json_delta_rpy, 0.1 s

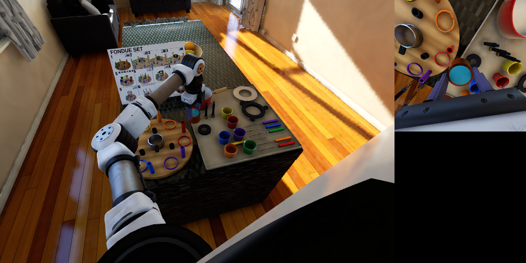R 749 -316 892, 0 -1 -100, 50 -87 1, 57. Base. Camera 238 -39 1435, 57 -33 -76, -50 -87 0

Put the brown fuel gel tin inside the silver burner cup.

{"arm": {"position": {"x": 2.9, "y": 22.7, "z": 0.1}, "grip": 0.41}}
